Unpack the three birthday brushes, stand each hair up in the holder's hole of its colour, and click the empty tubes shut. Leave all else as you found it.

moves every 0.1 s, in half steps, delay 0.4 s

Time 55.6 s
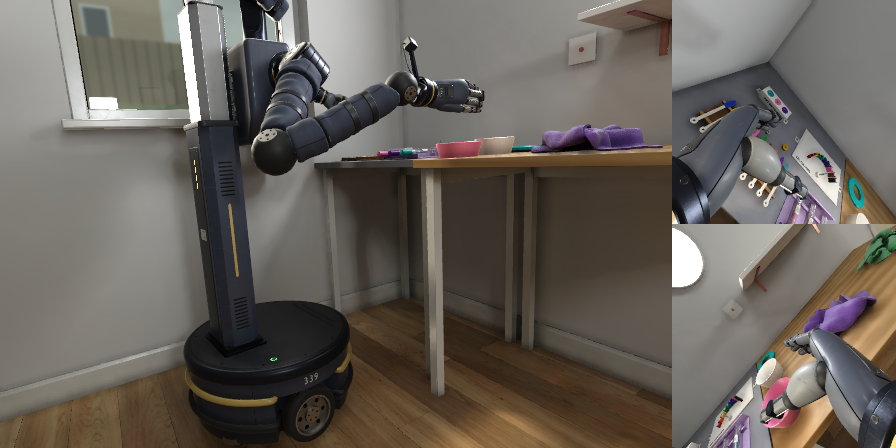C510 R575473508534512593594498466096t515488623i521606624m504606625r487607622l472604602e464501454 L525457663588532465474470408096t515512623i521394624m504394625r487393622l472396602e441507660

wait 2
Li501500500r500511501l500502501
Li502500500m501500500r500542494l502524507
Lm502500500r502564467l506554496
Li502500500r503552448l507562468
Lr502525456l504539454
Ll502512462
Lr500500495l500500484
Lr500499495l501500495
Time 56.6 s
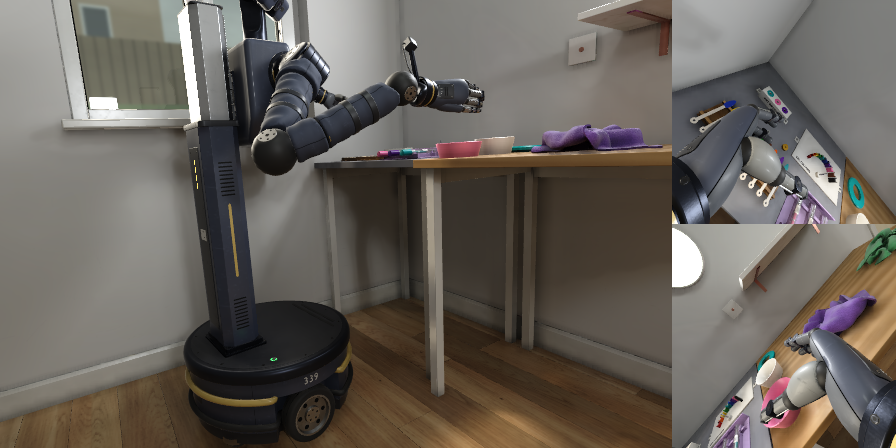C510 R575473508534512593594498466096t515488623i521606624m504606625r487607622l472604602e464501454 L525457663588532465474470408096t515512623i523395624m505394625r488436614l474422609e441507660

hold
Ri501500500r500489501l500498501
Ri502500500m501500500r500458494l502476507 Ll500499499
Rm502500500r502436467l506446496
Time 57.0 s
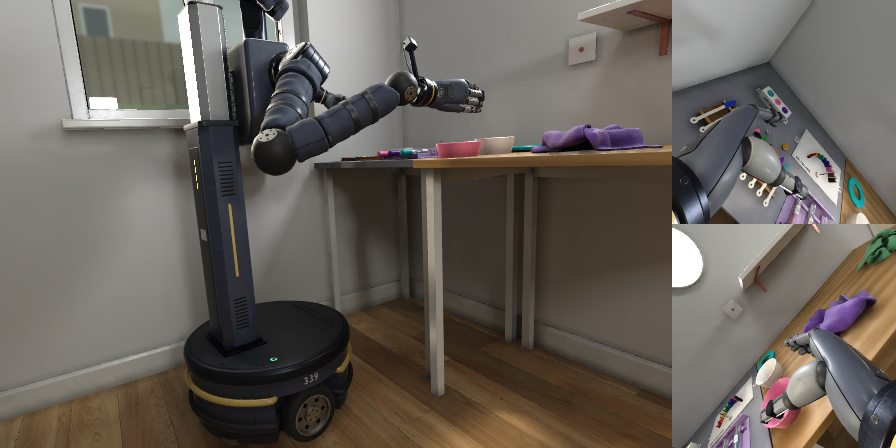C510 R575473508534512593594498466096t515488623i521606624m504606625r487607622l472604602e464501454 L525457663588532465474470408096t515512623i524395624m506394625r490461571l478461563e441507660

Rm502500500r503448447l507438468
Ri501500500r502475456l504461454
Rl502488462
hold
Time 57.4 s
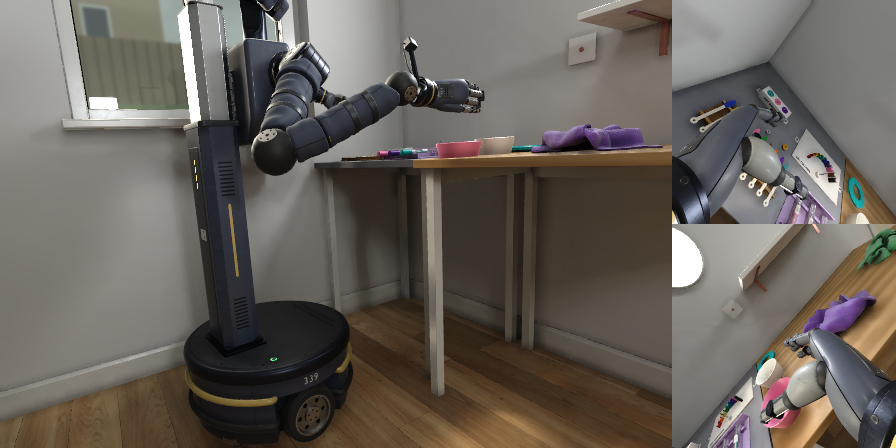C510 R575473508534512593594498466096t515488623i522605624m504606625r487591622l472598605e464501454 L525457663588532465474470408096t515512623i524395624m506394625r490460567l479461560e441507660

Rr500501495l501501494
R501500502l500500498
R501500509500496500500
R502502521499492498500
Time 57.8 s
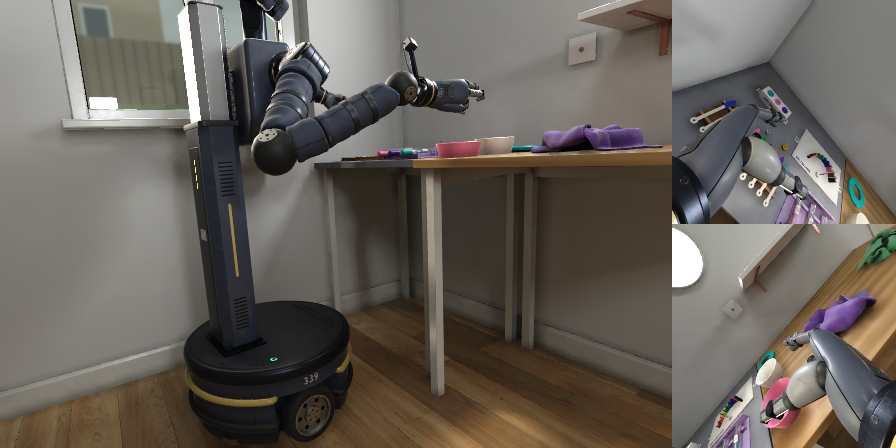C510 R575473508534512593594498466096t515488623i523605624m506606625r490539572l478538570e464501454 L525457663588532465474470408096t515512623i524395624m506394625r490460566l479461560e441507660

R504504536498488497500e526510502
R504504550497482495500e538514506
R504504564494476494500e547514505
R500502577492470491500e557512506
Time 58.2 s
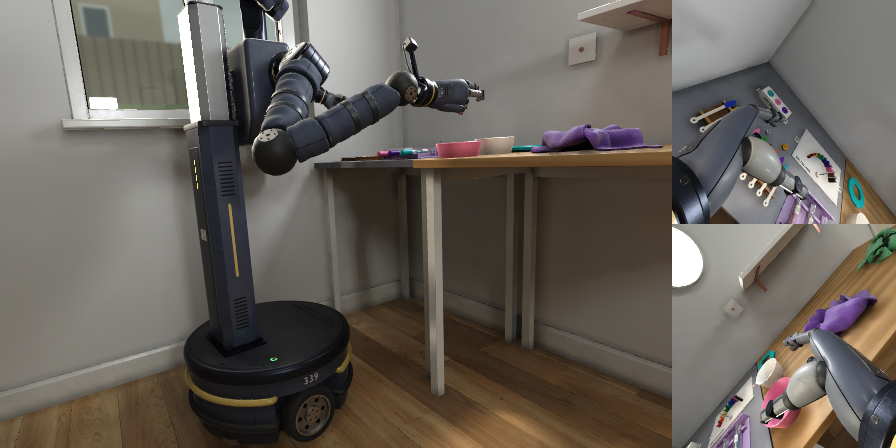C510 R575473509533512594594498467096t515488623i524605624m506606625r490540567l479539560e465501454 L525457663588532465474470408096t515512623i524395624m506394625r490460566l479461560e441507660

R495500587492466488500e567512507
R491498595490462485500e575510508
R485496601488458482500e581506511
R481494601488458479500e583504517
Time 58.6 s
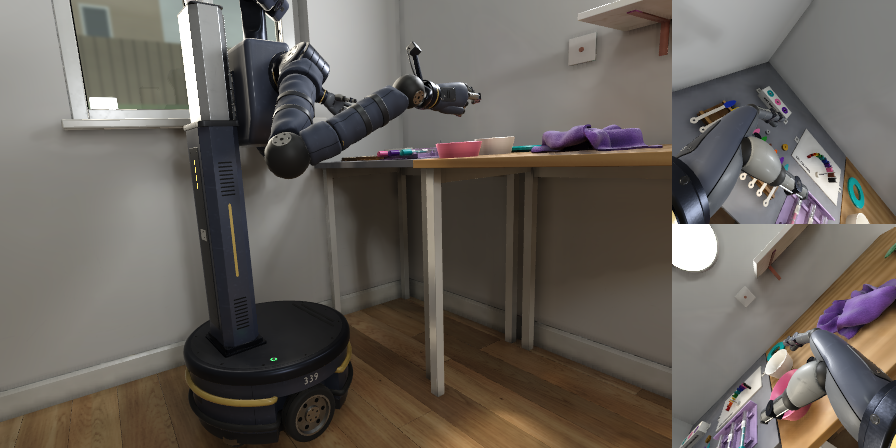C510 R575474519521514597598494480096t515488623i524605624m506606625r490540566l478539560e472503454 L525457663588532465474470408096t515512623i524395624m506394625r490460566l479461560e441507660

R477494596489458476500e582502523
R472494592488458474500e583500524
R470492589489458472500
R468492586490458471500
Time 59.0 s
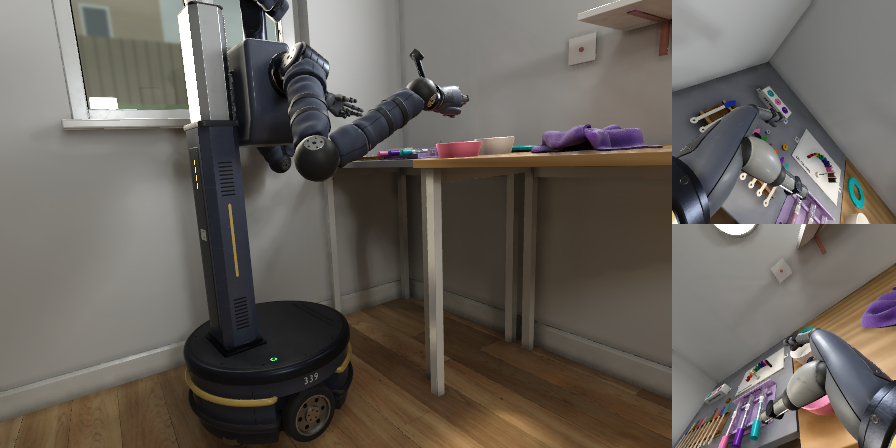C510 R572474539495520598598483508096t515488623i524605624m506606625r490540566l478539560e488506456 L525457663588532465474470408096t515512623i524395624m506394625r490460566l479461560e441507660

R466492580491460468500
R462492573490460463500e576478532
R462492566489460462500e576468529
R465496556489460462500e575462527
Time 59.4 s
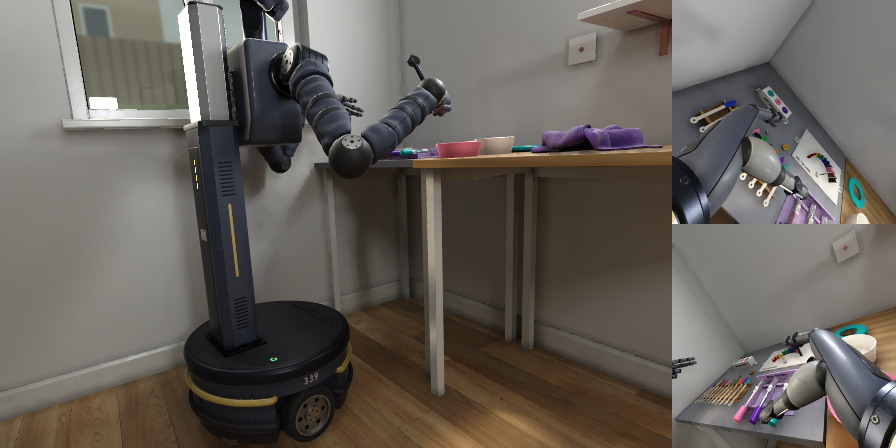C510 R567473557473530591588470536096t515488623i524605624m506606625r490540566l478539560e506506462 L525457663588532465474470408096t515512623i524395624m506394625r490460566l479461560e441507660

R466500546488460460500e570460526
R470502539490462459500e565454522
R475504528491464461500e558448519
R483506518489468462500e550444515
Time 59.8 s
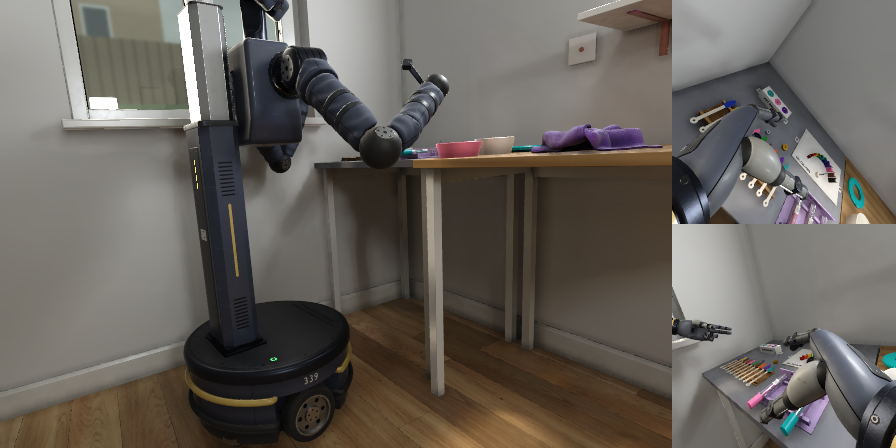C510 R557472575455548575559452566096t515488623i524605624m506606625r490540566l478539560e523501469 L525457663588532465474470408096t515512623i524395624m506394625r490460566l479461560e441507660

R489506509490470463500e545442511
R495506503491470465500e539444508
R501506497492472467500e532444505
R506506491492476469500e526444500
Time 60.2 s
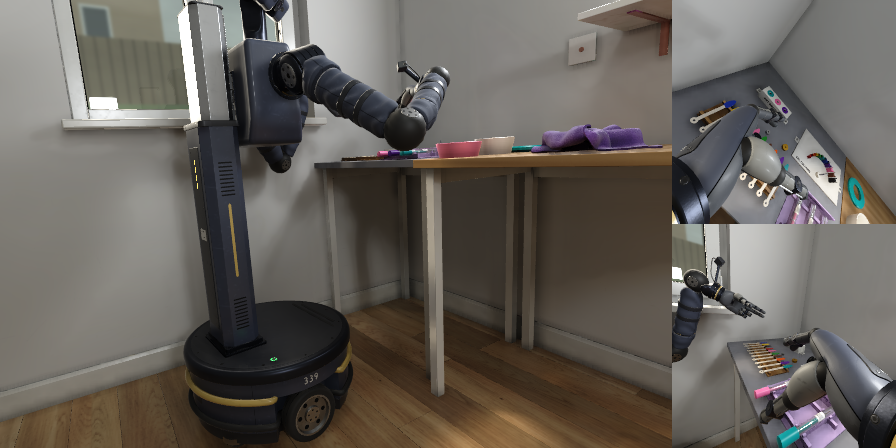C510 R551473583453567557522446582096t515488623i524605624m506606625r490540566l478539560e537491474 L525457663588532465474470408096t515512623i524395624m506394625r490460566l479461560e441507660

R510506486493478471500e519448497
R512504482493480476500e515454497
R514502481496482479500e511456495
R516500480497486481500e507460493
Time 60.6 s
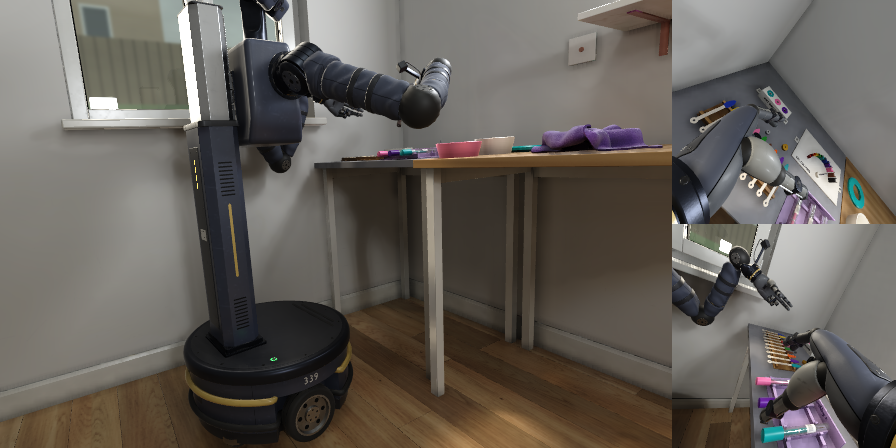C510 R550475583460581544493450586096t515488623i524605624m506606625r490540566l478539560e545479476 L525457663588532465474470408096t515512623i524395624m506394625r490460566l479461560e441507660

R516498480496488483500e506464494
R512498482497488485500e504470495
R513500484497490488500e502474492
R510500486499492491500e501478494
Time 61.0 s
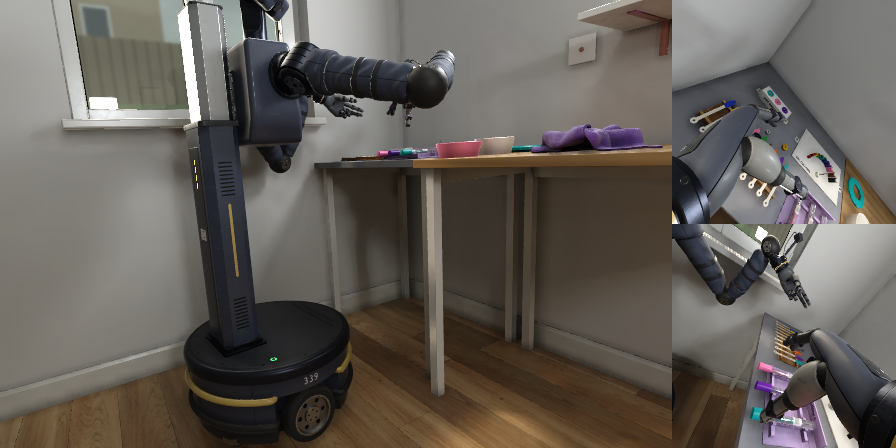C510 R552477580472590534469458585096t515488623i524605624m506606625r490540566l478539560e549469475 L525457663588532465474470408096t515512623i524395624m506394625r490460566l479461560e441507660

R509498489500494493500e499486496
R506498491499496496500e498488494
R503500493e500496500
R502500499499500498500
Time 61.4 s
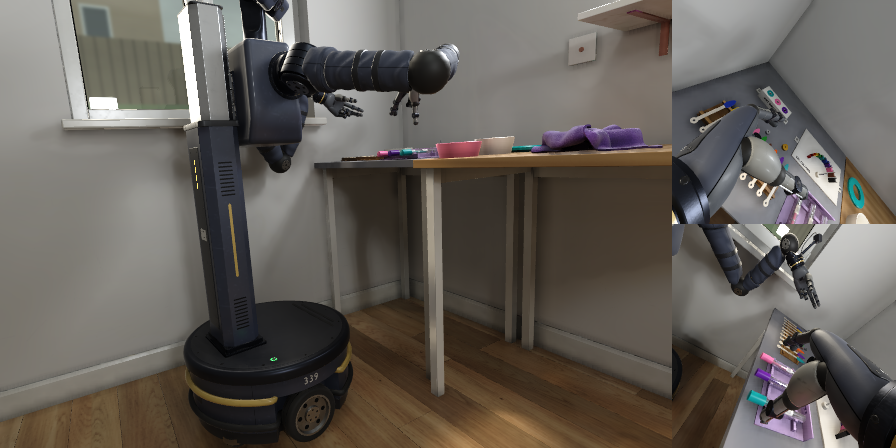C510 R556477575480594529456465583096t515488623i524605624m506606625r490540566l478539560e550462473 L525457663588532465474470408096t515512623i524395624m506394625r490460566l479461560e441507660

hold
hold
hold
Rt500507501i500489501m500493500 L504498495504504502500t500493501i500510501m500507500
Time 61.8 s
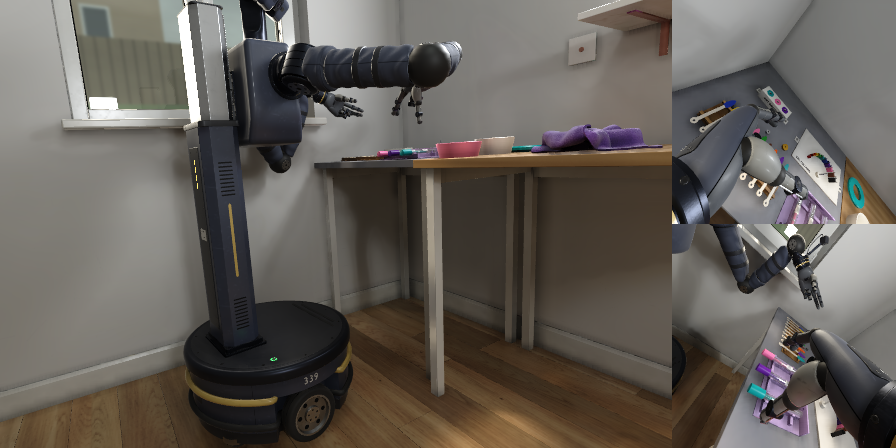C510 R558477573483594528452467581096t515488623i524605624m506606625r490540566l478539560e550460472 L525457663588532465474470408096t515512623i524395624m506394625r490460566l479461560e441507660

Rt500512501i500485501m500488500 L508498490509508503500t500488501i500515501m500512500
Rt500512501i500487500m500488500 L515498483515514505500t500488501i500514500m500512500
Rt500513500i500489500m500488500 L522498476519518507500t500487500i500511500m500512500
Rt500512500i500488500m500488500 L530496469525524510500t500488500i500512500m500512500
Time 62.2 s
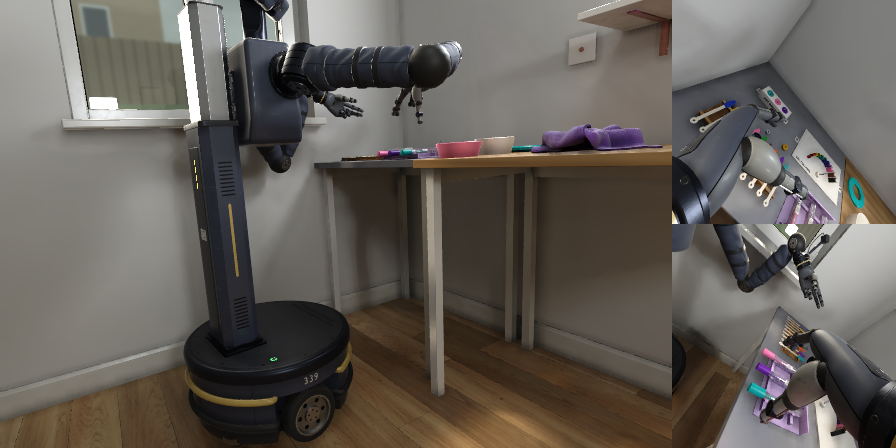C510 R558477573483595528452468581096t515488623i524605624m506606625r490540566l478539560e550460473 L525457663588532465474470408096t515512623i524395624m506394625r490460566l479461560e441507660

Rt500513500i500489500m500488500 L534496461531530511500t500487500i500513500m500512500
Rt500506500i500495500m500490500 L541496454537538512500t500487500i500510500m500512500
Rt500504500i500498500m500495500 L547496448541544511500t500496500m500505500
Rt500503500i500499500m500497500 L549498446543546510500t500497500m500505500
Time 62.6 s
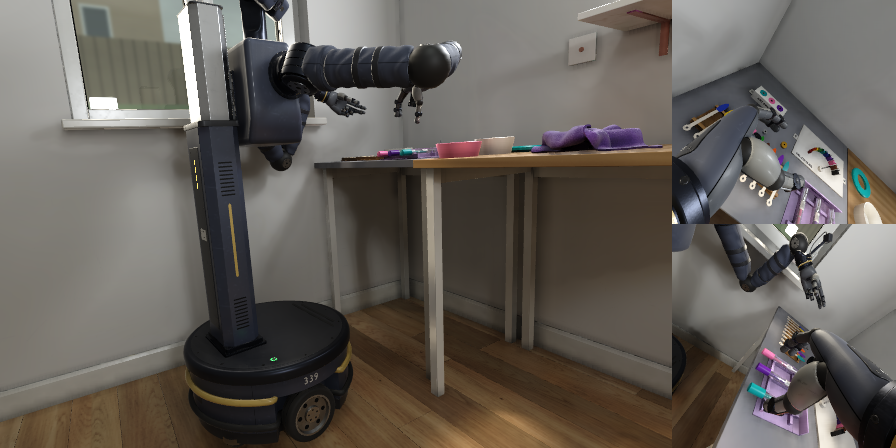C510 R558477573483595528452468581074t515501624i524589625m506593625r490540566l478539560e550460473 L528457659583539460466478409074t515499624i524411625m506407625r490460566l479461560e443505662

Rt500511499i500493499m500495499r500500498l501500499 L549502444540546510500t500498500m501503500
Rt500502500i500499500m500499500r500500499l501500500 L549504444539548508500t501489499i499506499m500506499r500500498l500500499
Ri500501500 L547506445538550506500t500498500i499500500m500502500r500500499l501500500
Rr500500501 L547510445535552503500i500499500
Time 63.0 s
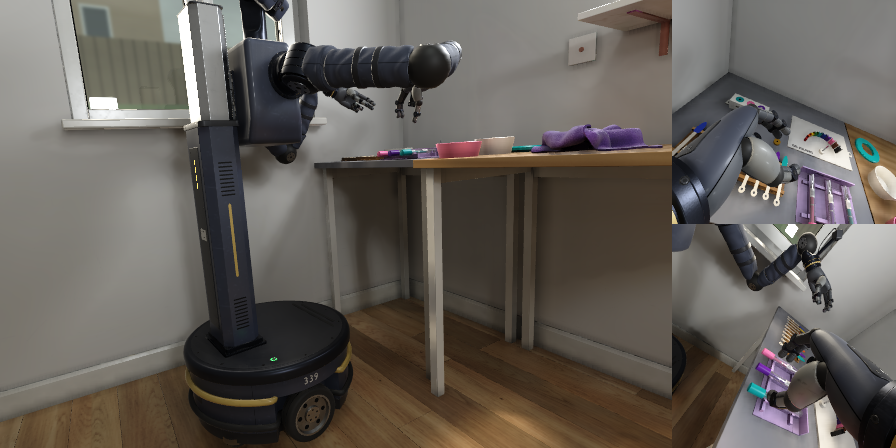C510 R558477573483595528452468581053t515512624i524579625m506581625r490540566l478539560e550460473 L535457651570554453447495415048t515485624i524424625m506421625r490460566l479461560e448497666

L546512443533552502500r500500501l500500501
L546516443531554499500
L548518442531554496500
L549522444529556493500
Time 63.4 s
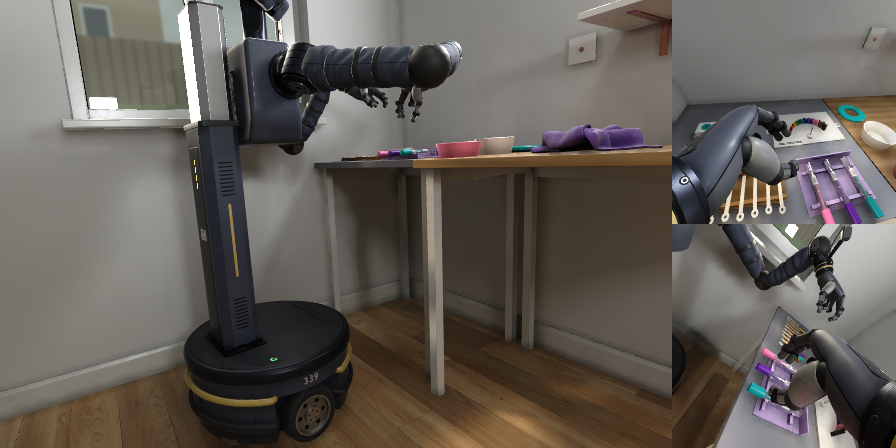C510 R558477573483595528452468581045t515517624i524577625m506578625r490540566l479539559e550460473 L546458638545575452418514445036t516478624i523428625m506426625r490460565l479461559e457488667

L546526443526556492500e536464489
R500502500 L545530444525556491500e533466485
R499504503 L545530444523556487500e541474471
R500514507 L544534443520556487500e544486457
